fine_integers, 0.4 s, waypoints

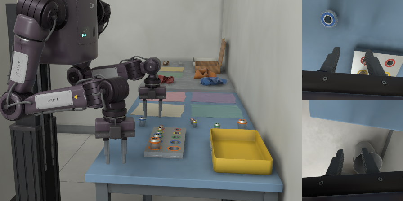R 342 -301 75, 0 1 -100, 93 37 0, 35. L 320 215 70, 1 0 -100, 99 17 1, 51. Base. Camera 697 -1256 493, -25 94 -23, 97 25 0
34179,-30078,7471,-17617,-25968,-79,3539,32047,21458,6969,20220,23993,100,5060,0,0,0

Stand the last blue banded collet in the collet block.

34227,-30097,7437,-17613,-25962,-95,3539,26112,26075,6448,20255,24020,-20,5060,-3,5,-2
